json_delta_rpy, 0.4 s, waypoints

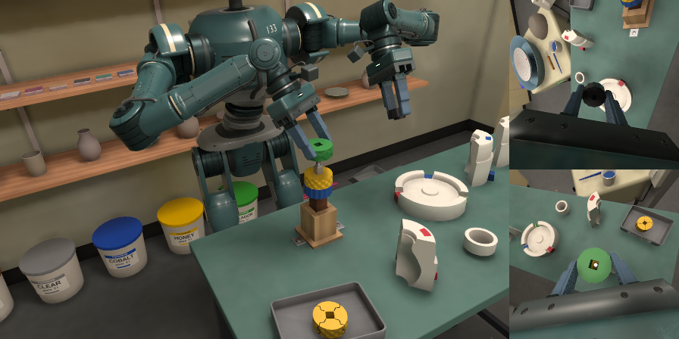R 511 -35 228, 48 28 -83, 50 -87 -1, 59. L 510 168 255, 51 -7 -86, -85 12 -51, 37. Base. Camera 1102 -405 580, -81 31 -50, 40 91 -8

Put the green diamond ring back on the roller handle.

{"right": {"position": {"x": 0.0, "y": 0.3, "z": -19.3}, "grip": 0.49}, "left": {"position": {"x": 0.0, "y": 0.0, "z": 0.1}, "grip": 0.28}, "base": {"forward": -0.2, "left": -0.2, "turn_left": 0.0}}
